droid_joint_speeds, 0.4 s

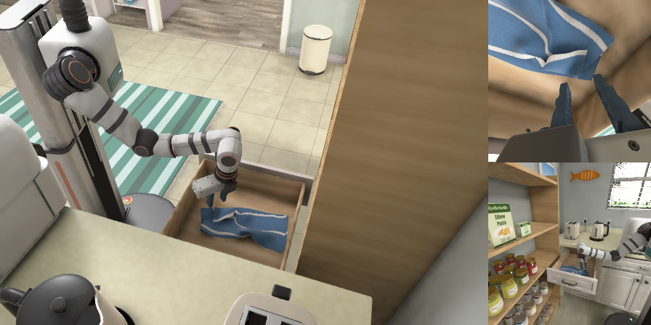R joints 35 1 70 3 -112 53, 476 -224 814, -13 3 -99, -79 -61 8, 38. Torso joints 767. Camera 581 -949 1699, -4 71 -70, 100 8 3

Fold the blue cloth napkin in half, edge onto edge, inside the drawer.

[-0.01, 0.00, 0.00, 0.02, -0.01, -0.26, 0.53, 0.000]
